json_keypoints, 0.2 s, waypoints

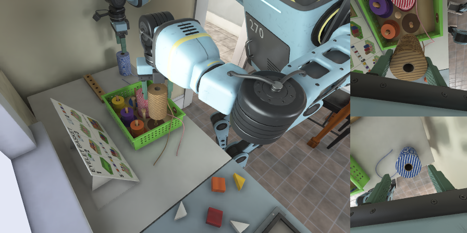R 585 -357 841, 1 0 -100, 19 -98 0, 77. L 499 87 906, 1 1 -100, -99 10 -1, 63. Base. Camera 587 546 1327, -21 -63 -75, -97 25 6
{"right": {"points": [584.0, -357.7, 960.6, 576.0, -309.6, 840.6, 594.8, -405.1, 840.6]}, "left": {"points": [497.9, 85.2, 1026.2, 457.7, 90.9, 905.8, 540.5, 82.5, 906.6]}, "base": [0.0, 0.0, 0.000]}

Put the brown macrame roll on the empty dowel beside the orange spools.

{"right": {"points": [583.8, -357.7, 960.9, 575.8, -309.6, 840.9, 594.6, -405.1, 840.9]}, "left": {"points": [497.3, 55.7, 1012.2, 460.9, 67.0, 891.8, 536.6, 47.0, 892.6]}}
